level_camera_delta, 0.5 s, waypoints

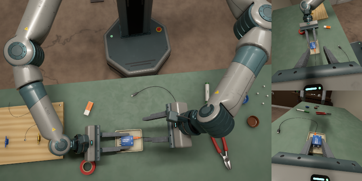R -48 816 -5, 87 49 5, 5 0 -100, 39. L 36 682 36, -61 79 -5, -4 3 100, 60. Camera 1692, -1 97 25, 100 1 0

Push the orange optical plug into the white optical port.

R500504500500500500515 L500500500500500500500
